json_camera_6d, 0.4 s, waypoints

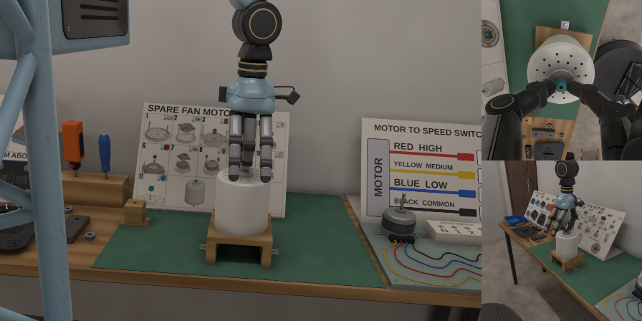R 10 -4 894, -7 95 31, 6 31 -95, 14, tips 0 -20 176, 30 110 168, 0 17 178, -30 110 168. Base. Camera 1285, 6 -95 -32
{"arm": {"position": [0.010, -0.004, 0.894], "rotation": [0.995, 0.049, 0.081, 0.062, 0.314, -0.947], "gripper": 0.014, "thumb": [0.000, -0.020, 0.176], "index": [0.030, 0.110, 0.168], "middle": [0.000, 0.017, 0.178], "ring": [-0.030, 0.110, 0.168]}, "base": [0.000, 0.000, 0.000]}

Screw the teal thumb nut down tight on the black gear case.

{"arm": {"position": [0.010, -0.004, 0.895], "rotation": [0.980, 0.122, -0.158, -0.187, 0.291, -0.938], "gripper": 0.000, "thumb": [0.000, -0.018, 0.175], "index": [0.030, 0.111, 0.168], "middle": [0.000, 0.013, 0.176], "ring": [-0.030, 0.110, 0.168]}, "base": [0.000, 0.000, 0.000]}
